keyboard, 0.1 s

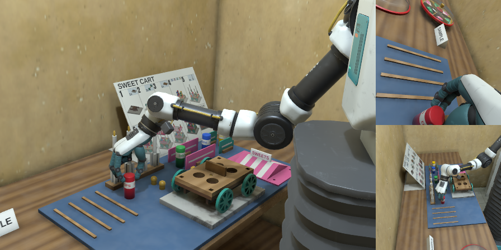R -148 536 1030, 0 100 0, -95 0 -32, 26, tips 15 25 124, 24 66 125, 6 66 125, -10 40 59, -21 39 54. Base. Camera 617, 1 34 94, 100 -3 0

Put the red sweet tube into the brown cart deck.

> r6 x15
